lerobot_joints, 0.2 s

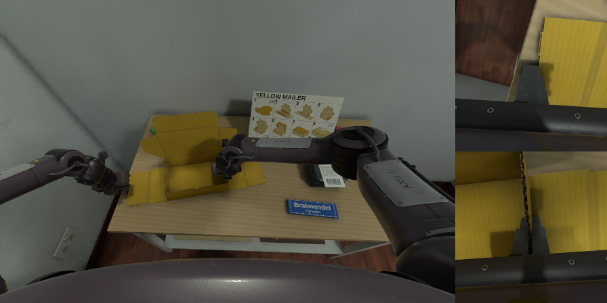R joints 69 11 -108 76 -47 -33 138, 524 17 18, 40 7 -91, 17 -99 0, 2. L joints 48 71 -80 90 -47 -14 113, 443 414 16, 19 -2 -98, 20 -98 6, 0. Torso joints 797. Base. Head 0 54. Camera 125 5 718, 58 0 -81, 0 -100 0
{"right_j1.pos": 68.9, "right_j2.pos": 11.3, "right_j3.pos": -107.7, "right_j4.pos": 75.6, "right_j5.pos": -46.8, "right_j6.pos": -33.5, "right_j7.pos": 137.5, "right_grip.pos": 2, "left_j1.pos": 47.6, "left_j2.pos": 71.4, "left_j3.pos": -80.2, "left_j4.pos": 89.8, "left_j5.pos": -47.4, "left_j6.pos": -13.9, "left_j7.pos": 113.0, "left_grip.pos": 0, "t1.pos": 797.2, "forward.pos": 0.0, "left.pos": 0.0, "turn_left.pos": 0.0, "pan.pos": 0.1, "tilt.pos": 54.4}

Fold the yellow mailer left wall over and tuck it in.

{"right_j1.pos": 68.0, "right_j2.pos": 10.9, "right_j3.pos": -108.7, "right_j4.pos": 74.5, "right_j5.pos": -45.3, "right_j6.pos": -33.9, "right_j7.pos": 137.2, "right_grip.pos": 0, "left_j1.pos": 44.8, "left_j2.pos": 76.2, "left_j3.pos": -78.9, "left_j4.pos": 93.4, "left_j5.pos": -39.9, "left_j6.pos": -7.7, "left_j7.pos": 114.1, "left_grip.pos": 0, "t1.pos": 796.5, "forward.pos": 0.0, "left.pos": 0.0, "turn_left.pos": 0.0, "pan.pos": 0.1, "tilt.pos": 54.4}
